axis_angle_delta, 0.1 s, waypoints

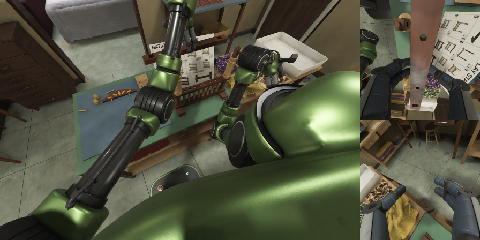R 273 -618 280, -46 -60 -65, -62 75 -25, 58, tips 0 -38 145, 12 37 147, -12 37 147. L 562 -293 365, -4 -17 -98, 100 -3 -4, 29, tips 0 23 144, 12 -23 146, -12 -23 146. Base. Head -26 61. Camera 93 -31 673, 43 -21 -88, -43 -90 0

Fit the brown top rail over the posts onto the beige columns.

right position: 0.0 0.0 0.0; rotation: 0.48 0.26 0.83 0.4; gripper: 5.9; thumb: 0.0 -0.1 0.0; index: 0.0 0.0 0.0; middle: 0.0 0.0 0.0
left position: -2.7 -5.3 0.0; gripper: 1.5; thumb: 0.0 -3.2 -1.5; index: 0.0 2.8 -1.1; middle: 0.0 2.7 -1.1
base: 0.0 -0.1 0.0
head: 0.1 0.0
